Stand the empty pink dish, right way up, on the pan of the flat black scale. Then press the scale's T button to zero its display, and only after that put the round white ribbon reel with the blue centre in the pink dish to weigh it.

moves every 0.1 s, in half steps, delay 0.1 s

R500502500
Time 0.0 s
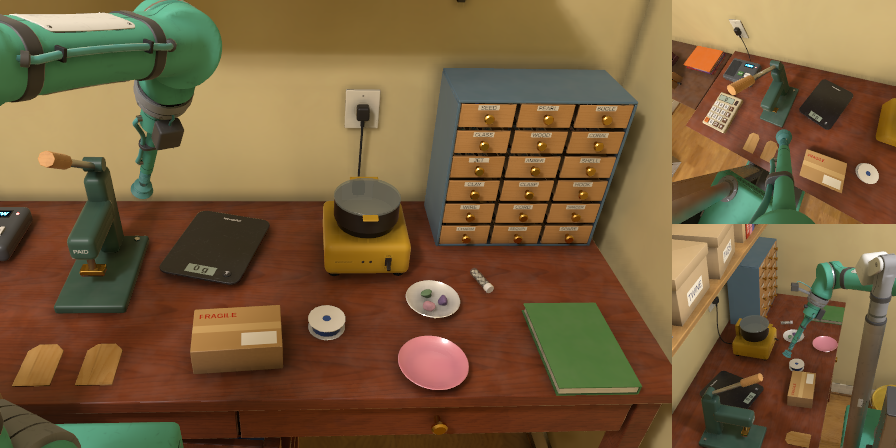C536 R430625440466587535582509557040e416545327

R517506498
R544512491
R570518486
R590522484
R602526483
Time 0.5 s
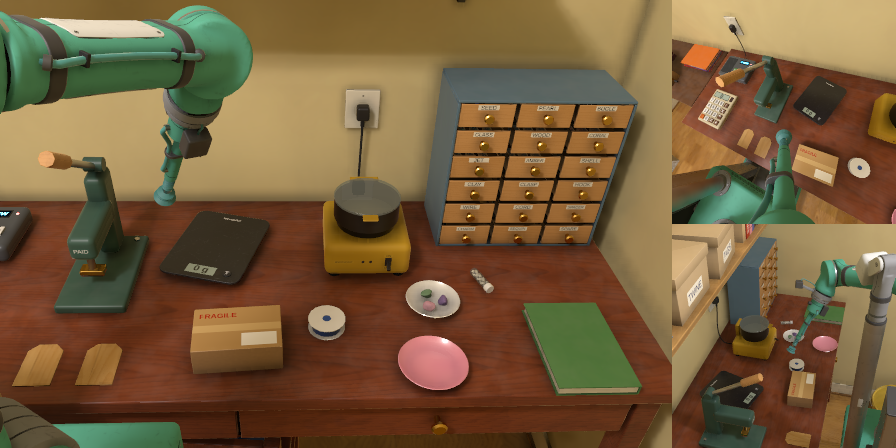C536 R444628438465587535581510557040e418545332

R607528482
R607532482
R607532482
R607532482
R607534482
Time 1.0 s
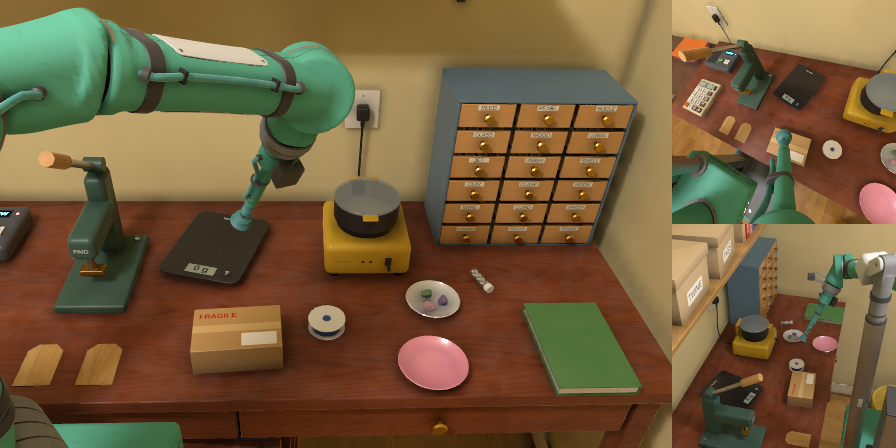C536 R473636434465587535581510557040e431547344

R604538482
R604538482
R602540483
R601542482
R600546483
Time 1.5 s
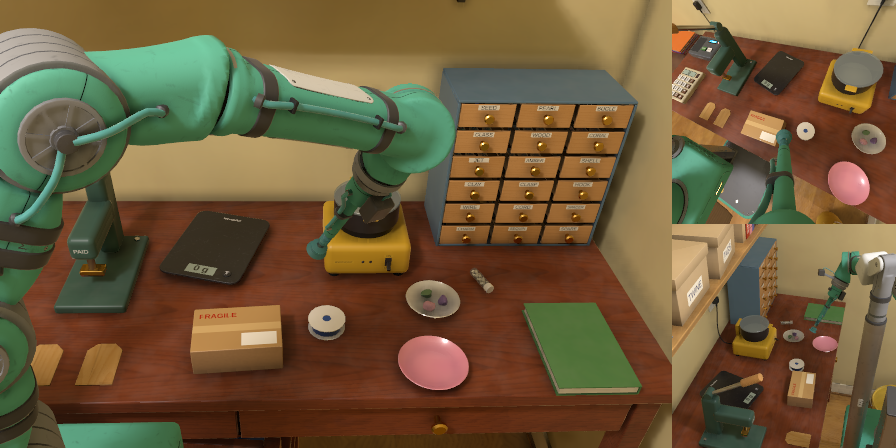C536 R501647430465587535581510557040e451553354

R600548483
R597552483493500493500
R594556483482500481500
R591562486475502474500
R587566487473502471500
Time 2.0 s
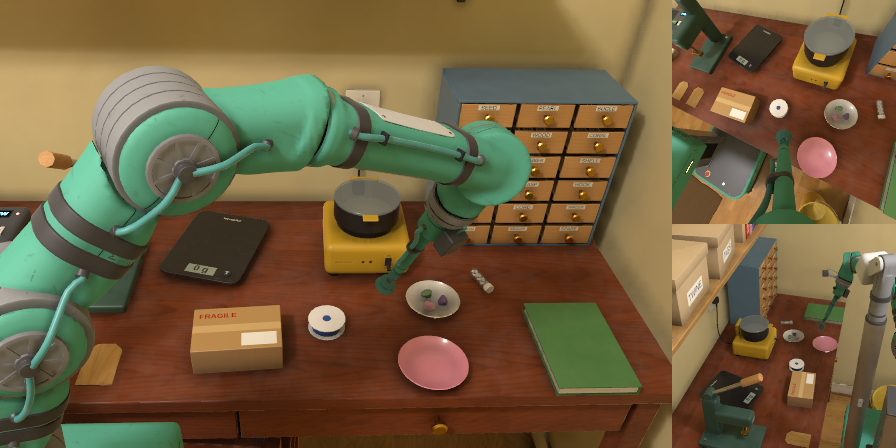C536 R528661426474593525582508556040e468562361

R581572487473500471500
R574576488473500471500
R558576489475500474500
R540568493479500478500
R521544496488500484500
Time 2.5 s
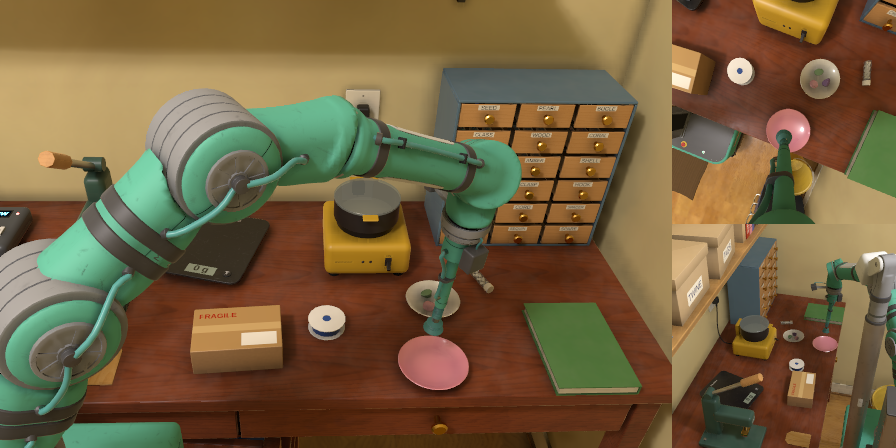C536 R546681423496600503583502556040e474571371

R509518497495500491500
R501504499
hold
hold
hold
hold
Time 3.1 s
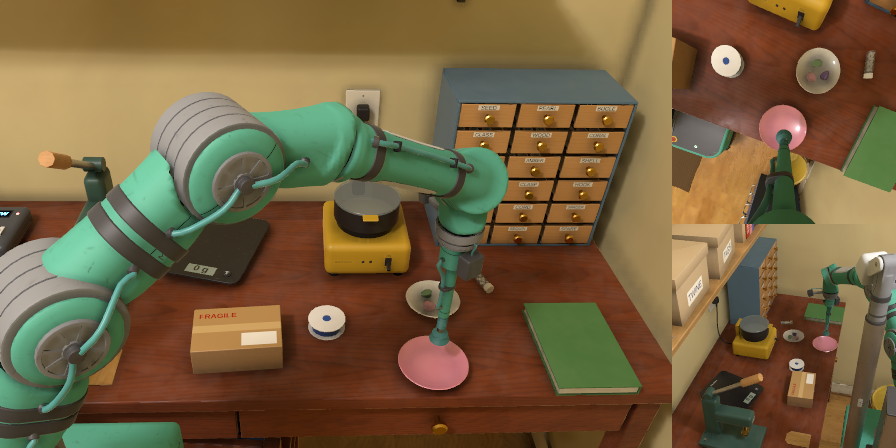C536 R547683423500600500583500556040e474571372

R497502497
hold
hold
R500504500500500500460
R500522500
R499544499
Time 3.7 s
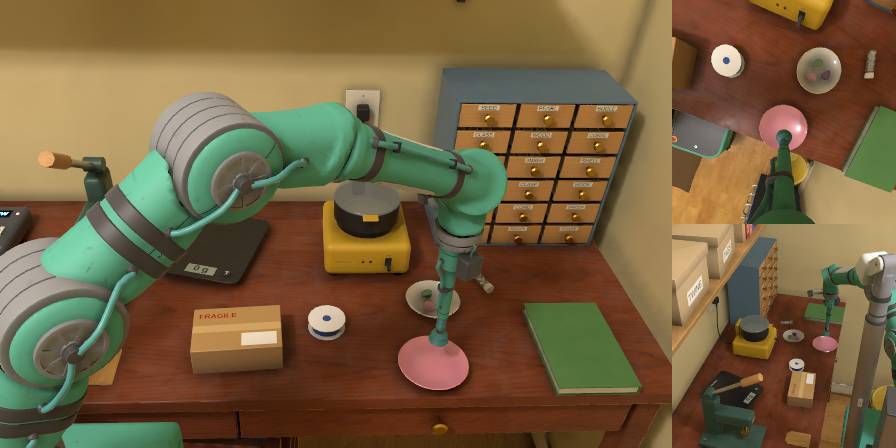C536 R547685423500600500583500556040e474572372

R497558497
R497560500
R497554500
R499544499
R499532499
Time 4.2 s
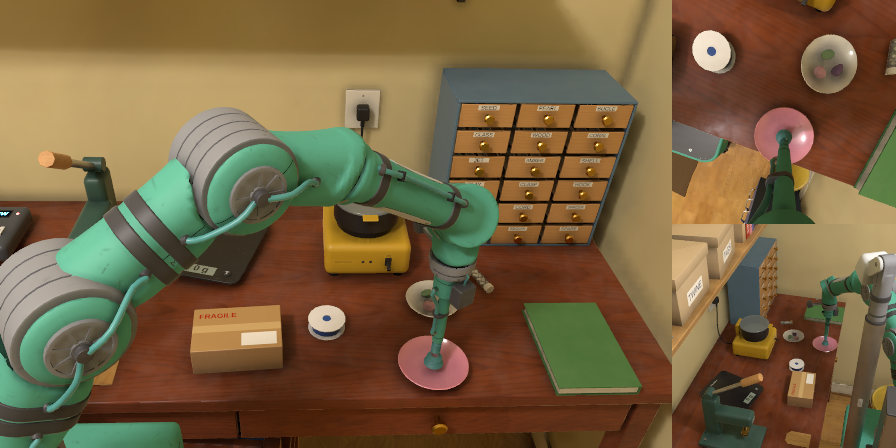C536 R546699423500600500583500556000e477577374

R499522499
R499512499
hold
hold
R499494499
R497476500
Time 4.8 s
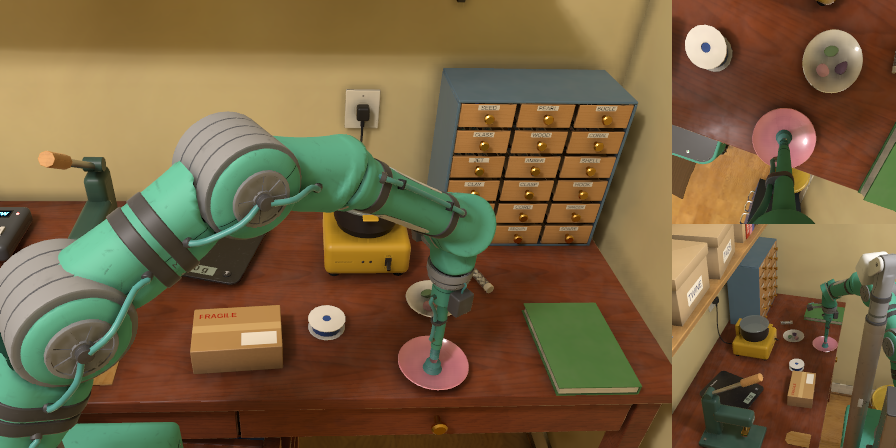C536 R546701423500600500583500555000e478578375

R497452503
R493442507
R487444512
R483454516
R488474511
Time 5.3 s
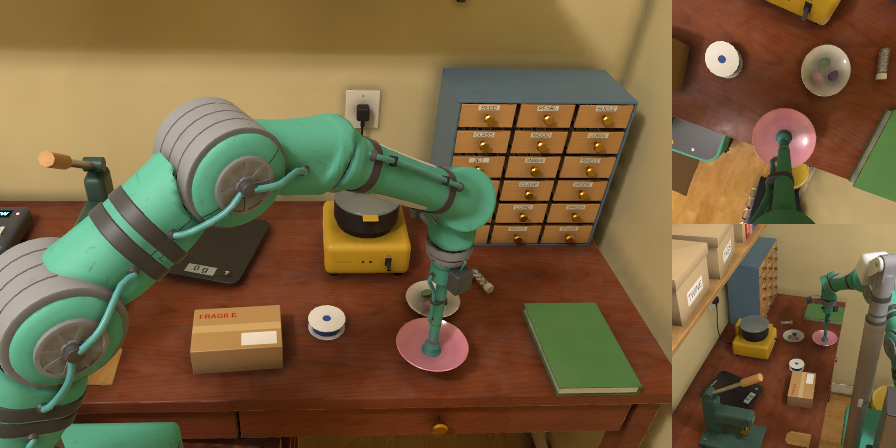C536 R544688425500600500583500556000e472572373

hold
R500502500
hold
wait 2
R503502500
hold
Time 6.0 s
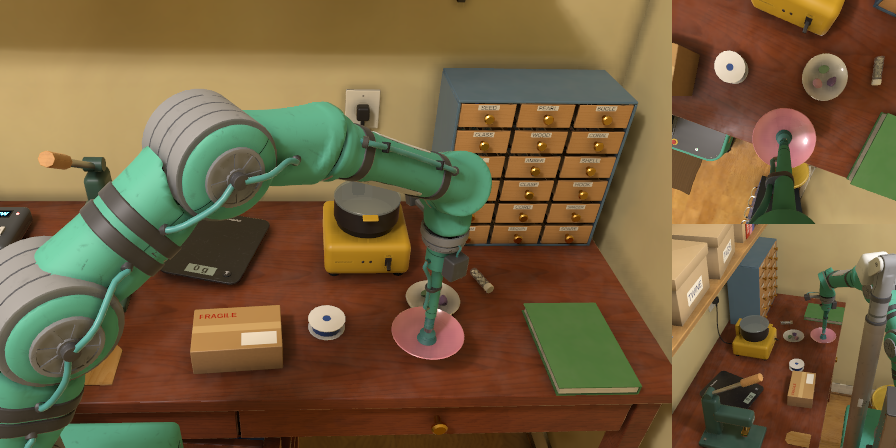C536 R542686426500600500583500555000e472571373

hold
hold
R473486512
R446472524
R425466535
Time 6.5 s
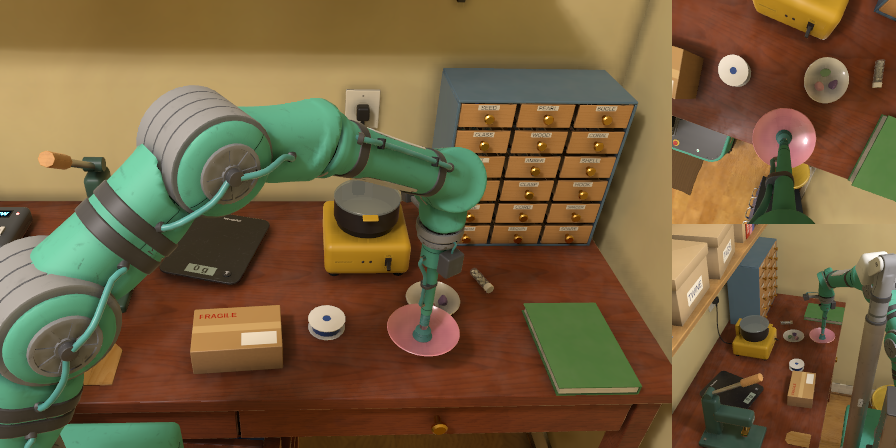C536 R539684427500600500583500555000e471570373

R413474538
R405480543
R403486542
R401494544
R401498547
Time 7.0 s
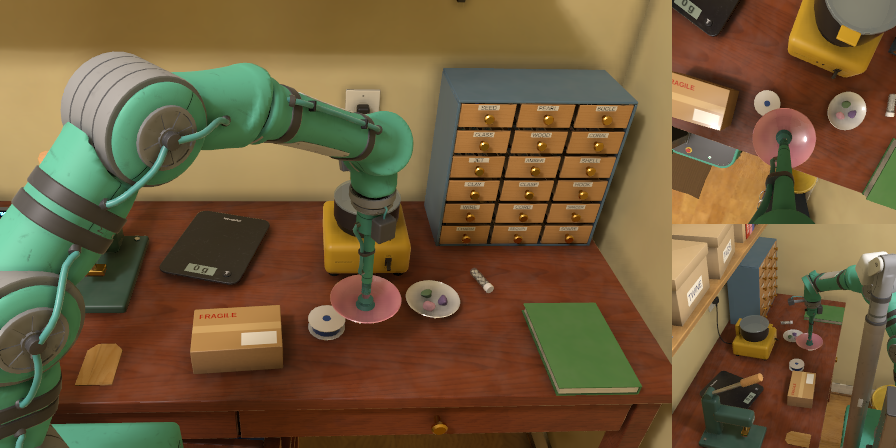C536 R514678438501600500583499556000e456562373

R402500548
R405500551
R409502558
R413502563
R416502568
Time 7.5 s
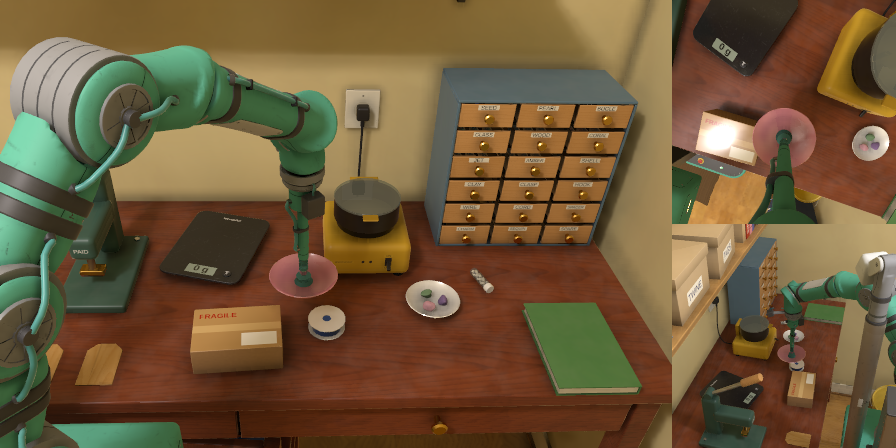C536 R487677452501600500583500555000e445560376

R420500573
R426502578
R431502584
R437502587
R438502589
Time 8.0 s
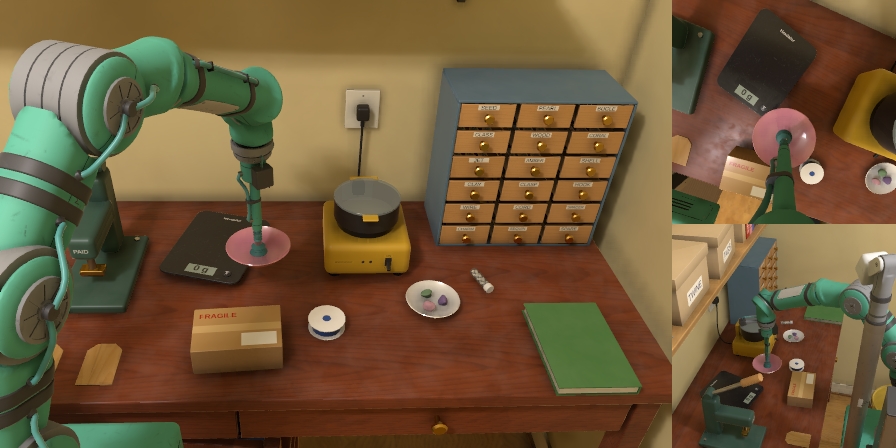C536 R464677475500600499583500555000e437566390

R438508589
R438512589
R441520586
R444528580
R456544564
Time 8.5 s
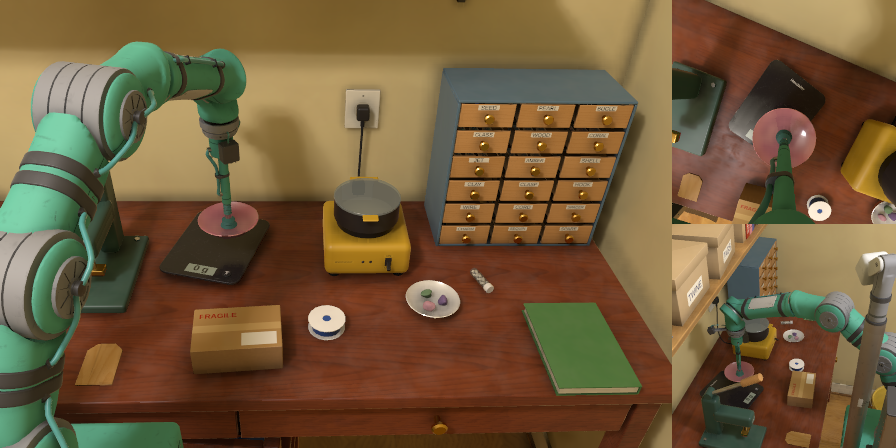C536 R447682498500600499583500555000e432579407

R470558542
R487560521
R496552507
R501540499
R501528499
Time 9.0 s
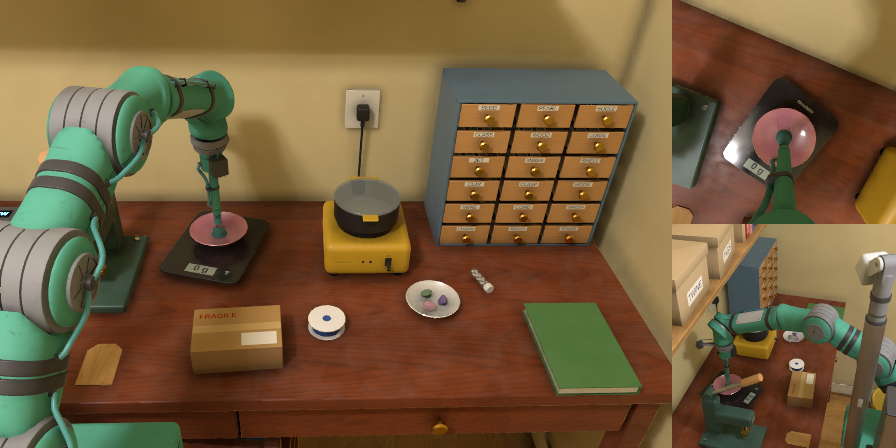C536 R443695504500600500583500556000e431587413

R501514499
hold
hold
R501506499500500500530
hold
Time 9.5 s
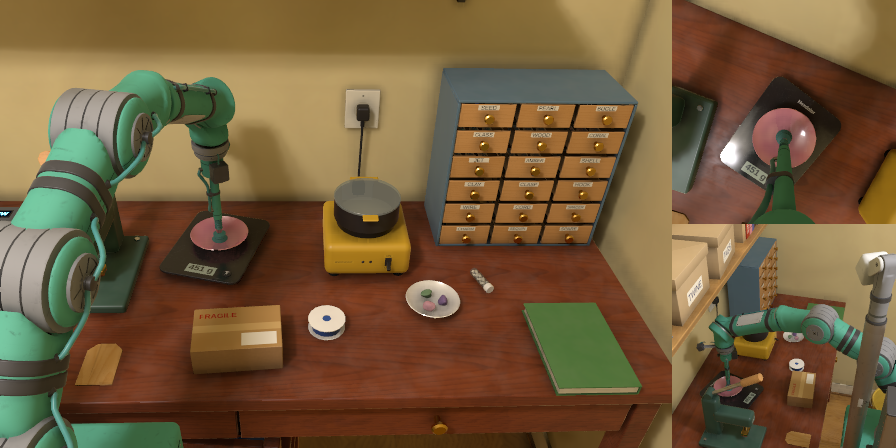C536 R443696504500600500583500555000e431588414

hold
hold
hold
hold
hold
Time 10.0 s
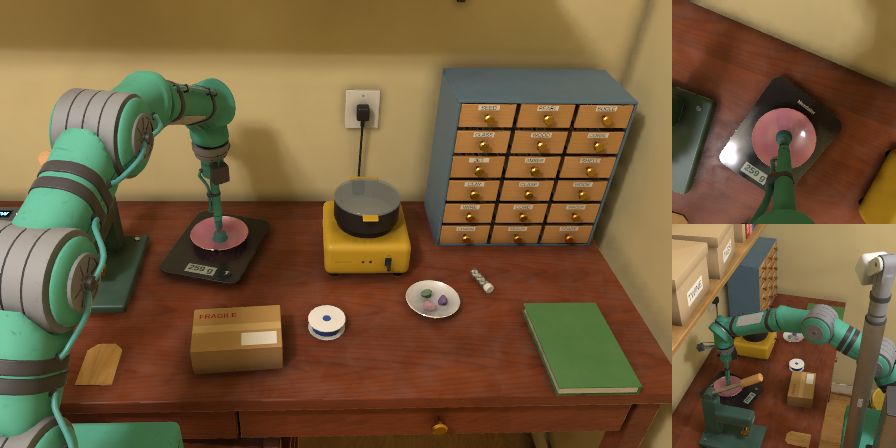C536 R443697504500600500583500555040e431588414

hold
hold
hold
R500488497501500501500
R500468497504500502500
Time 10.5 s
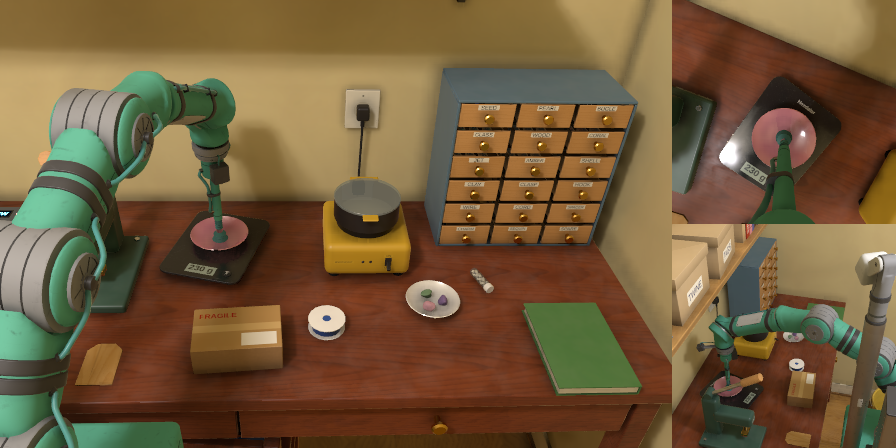C536 R443697504500600500583500555040e431588414

R500450494511500506500
R503446489521500511500
R506448480528500515500
R506454472529500516500
R507462463526500516500
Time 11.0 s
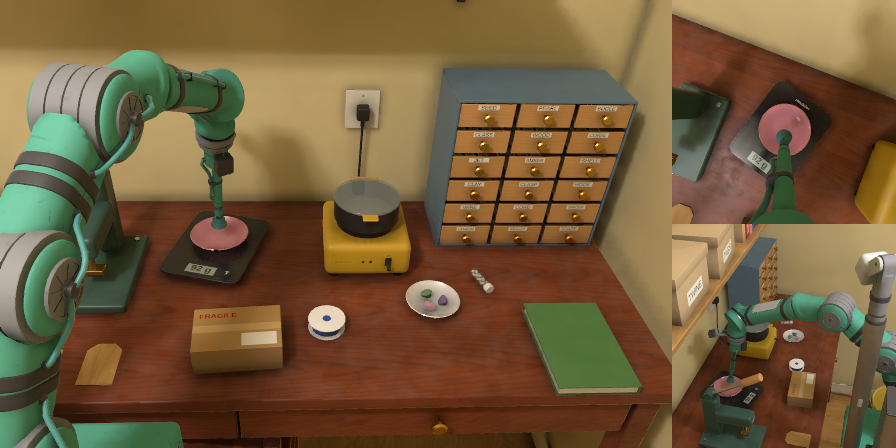C536 R444683500489597520583498555040e433572397

R508472454528500518500
R512484445529500516500
R512496445528500515500
R510506449525500515500
R510516455525500515500
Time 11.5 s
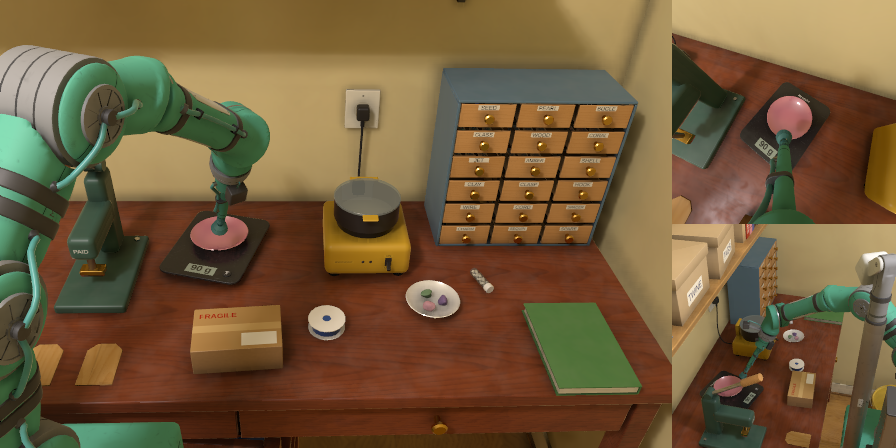C536 R447679486475586544584496554040e436563376

R510522458525500515500
R507532466525498515500
R503542477525498515500e526524498
R503540489521500511500e525522509
R503522494513500505500
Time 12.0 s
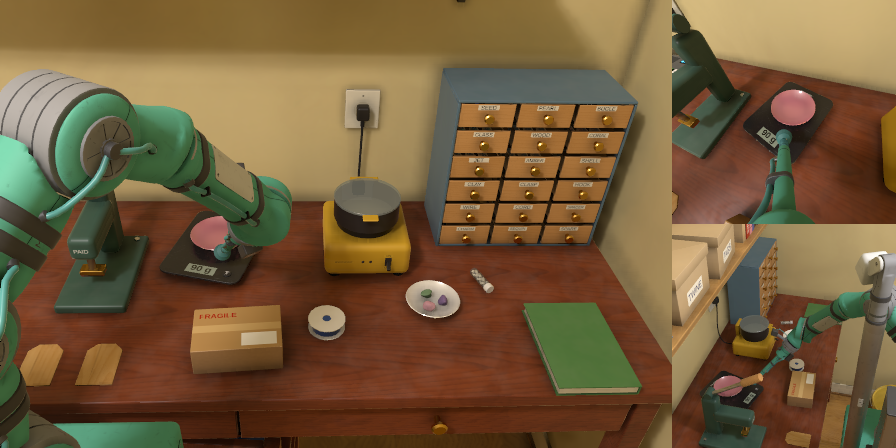C536 R449687479465572560584496554040e440566371

R500504500504500502500
hold
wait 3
R499500499
hold
hold
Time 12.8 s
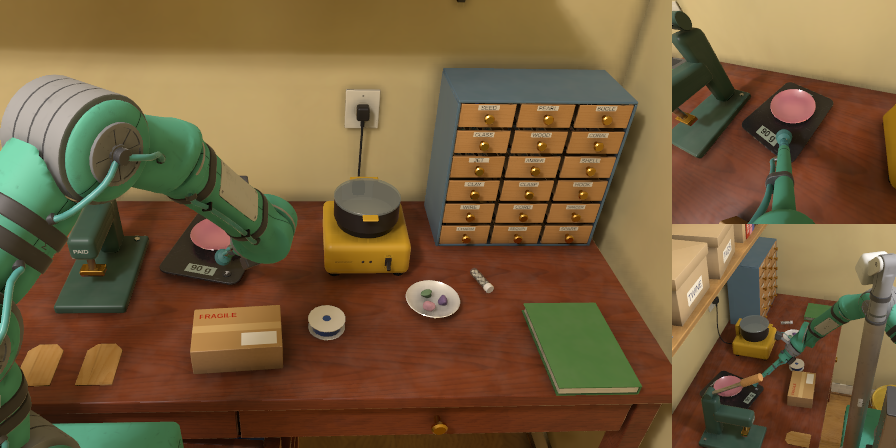C536 R449688479464569562584495554040e442568372

hold
R500514500
R500528500
R500534500
R501528499
R501524499
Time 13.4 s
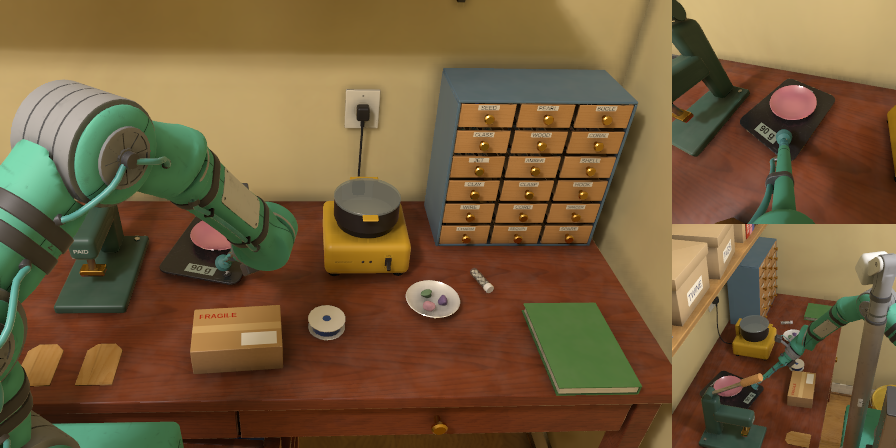C536 R449693479464569562584495554040e443570374

R499520499
R499514499
hold
hold
R504478496493500496500
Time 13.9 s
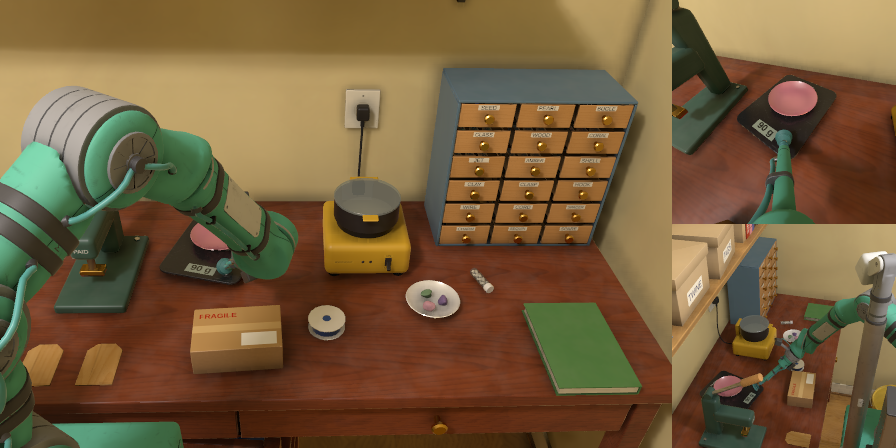C536 R449696479464569563584495553040e444572375

R509450492485500492500
R522434485479500489500
R536434477476500487500
R549440467476500487500
R562452458474498486500
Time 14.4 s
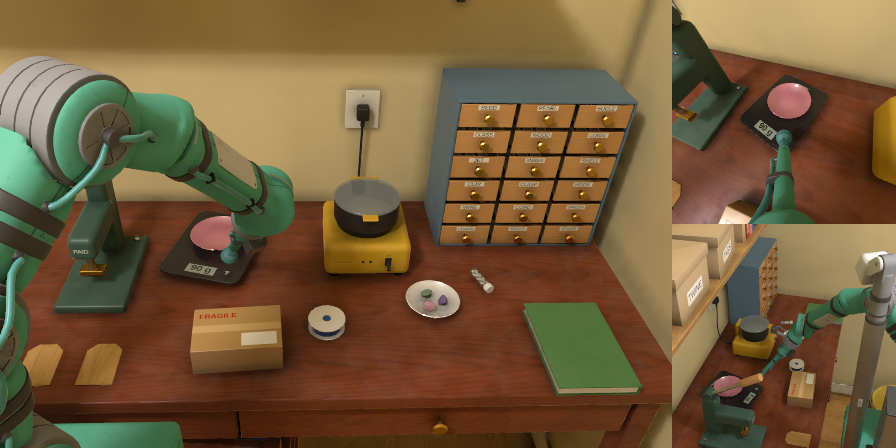C536 R454683476471580553584496554040e440562370

R576462450472498485500
R587472443471500484500
R591482439468500484500
R592490438467500482500
R592498438467500482500
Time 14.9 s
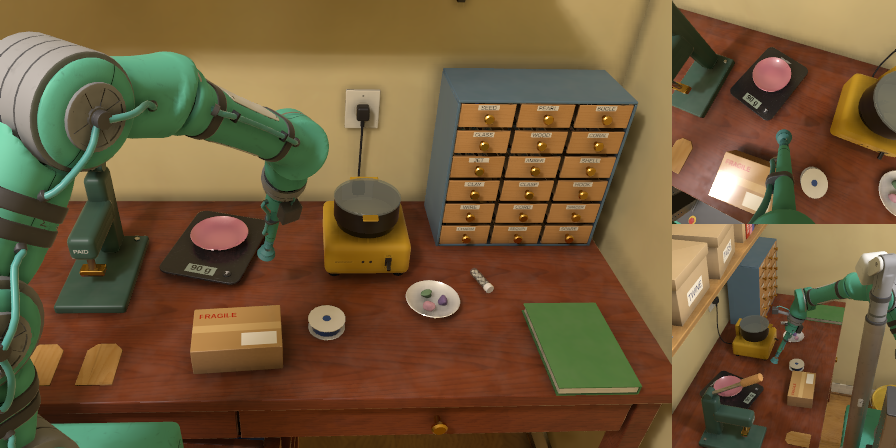C536 R478673461484595528583498555040e443557369

R591508439468500484500
R584520443471500484500
R565528455475500485500
R545530469481500488500
R522520485
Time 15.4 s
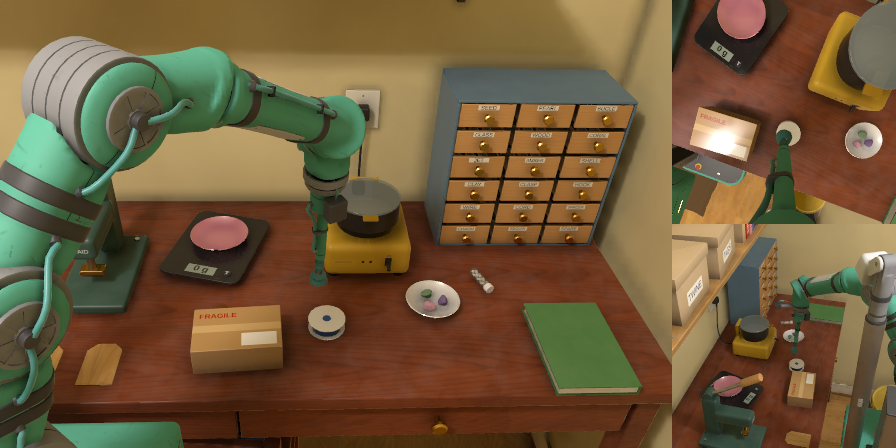C536 R498676448497600505583500555040e449560374

hold
R500502500
hold
hold
R499522499500500500460
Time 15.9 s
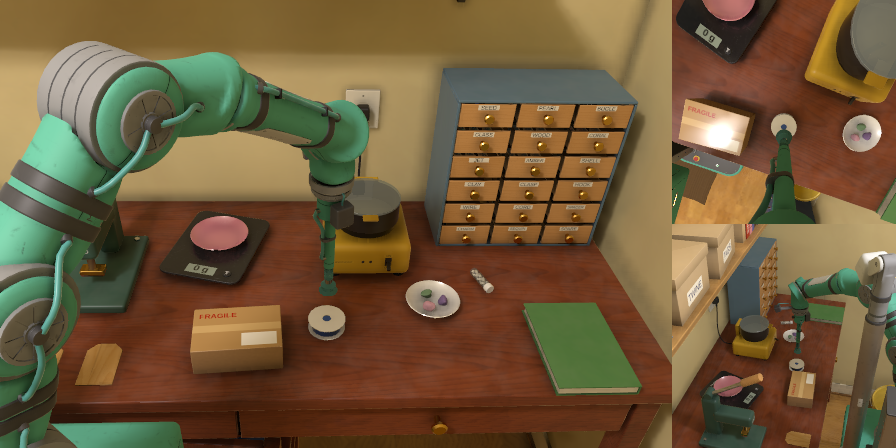C536 R501679446500600500584500555040e450561376

R500546500
R500560500
R499560499
R499554499
R500542500
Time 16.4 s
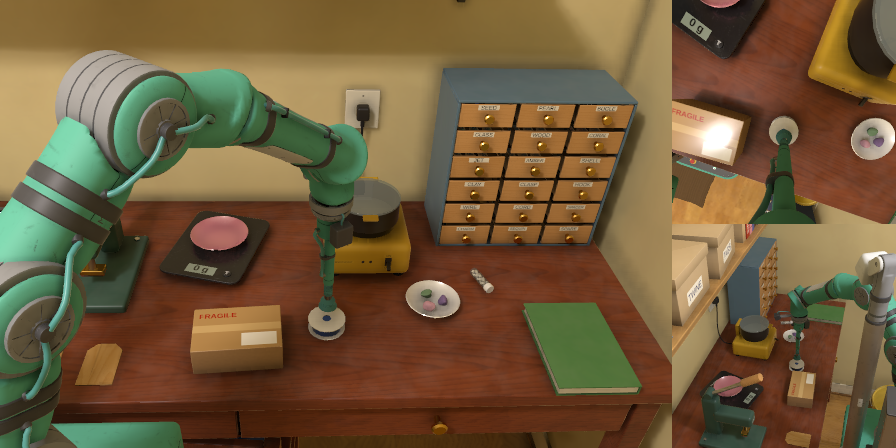C536 R501690446500600500584500555000e452565379

R500530500
R499522499
hold
hold
R500494497
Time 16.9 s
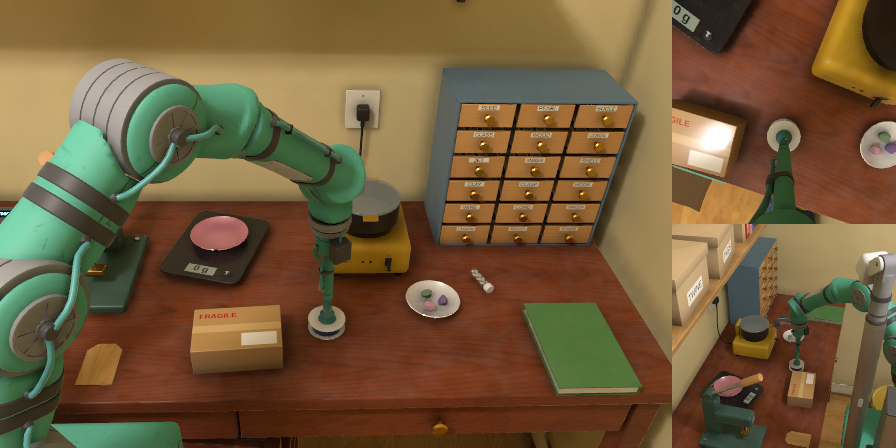C536 R501697446500600500584500555000e454567381

R500476497
R500456500
R500446500
R500444500
R500450500
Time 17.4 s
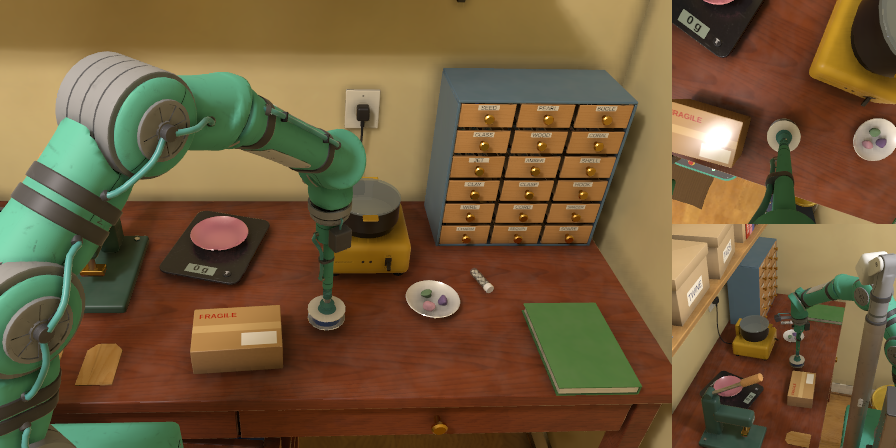C536 R501687446500600501584499555000e451563377

R500470500
hold
hold
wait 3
R503502500
hold
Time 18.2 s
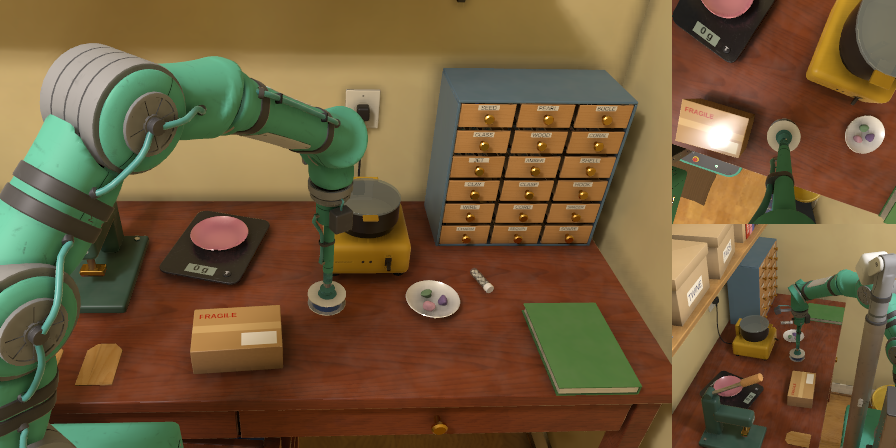C536 R501681446500600500584500555000e450562376

hold
hold
R481488521
R459474544
R443470559
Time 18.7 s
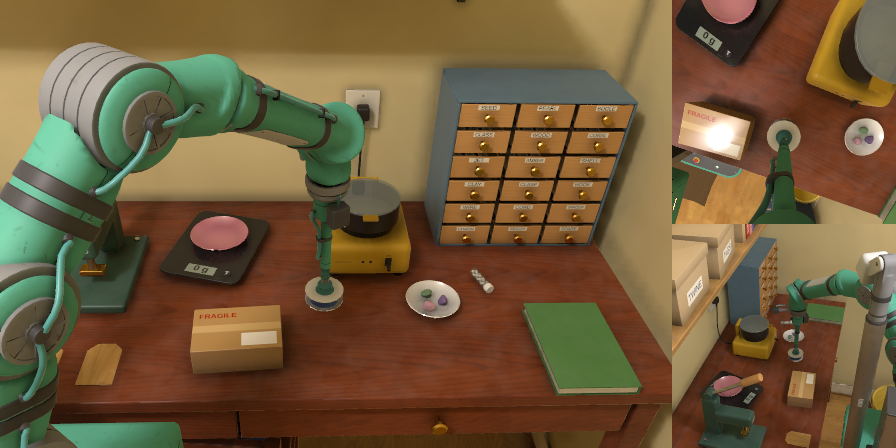C536 R496678451500600500584500555000e448562378

R436474566
R430480574
R427490577
R426494578
R426498578
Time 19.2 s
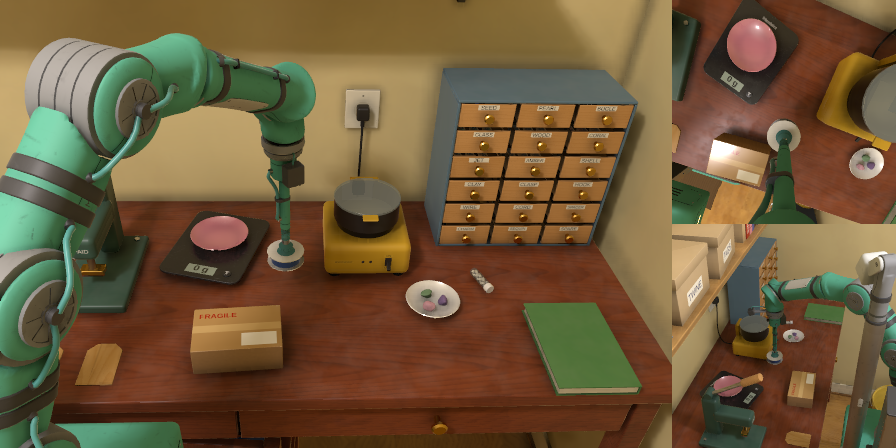C536 R479673468500600500584500555000e443563385

R427502577
R427504577
R427506577
R427512577
R428520576
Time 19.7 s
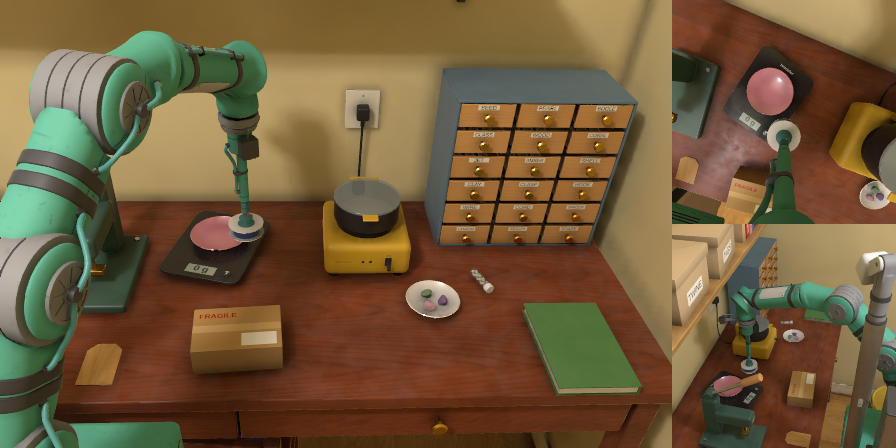C536 R456674491500600499584500555000e435573401

R433528572
R447542555
R464554537
R482558519
R496552507
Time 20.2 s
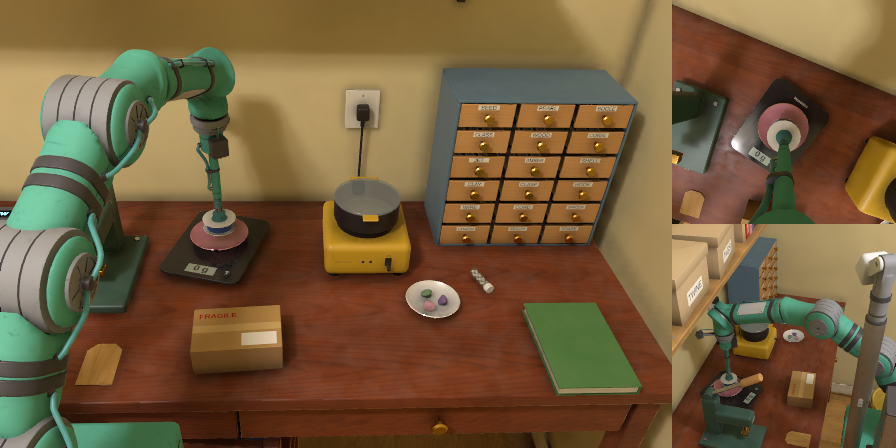C536 R443686504500600500584500555000e431584412

R501540499
R501526499
hold
R500508500
hold
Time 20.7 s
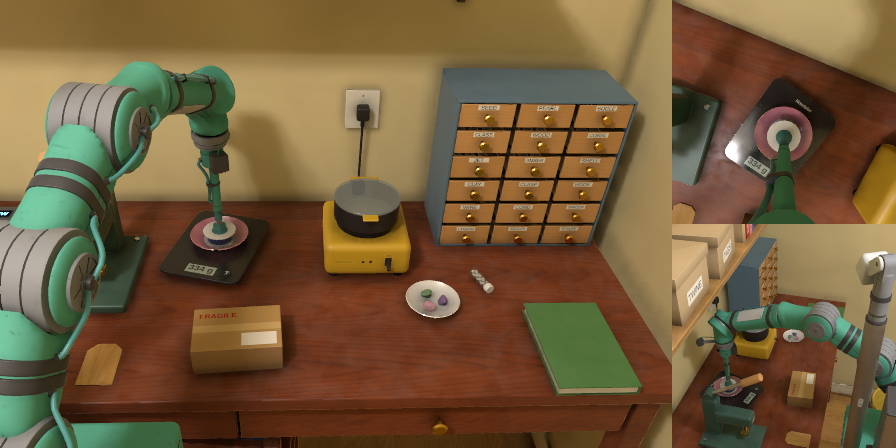C536 R443691504500600500584500555000e431586413

hold
R500506500500498500530
hold
R501506499500500500500
hold
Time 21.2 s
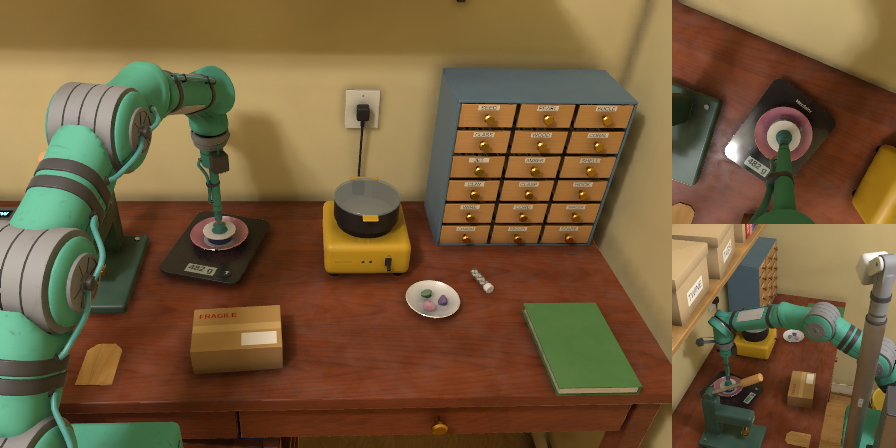C536 R443691504500600500583500555040e431586413

hold
hold
hold
R500500500
hold
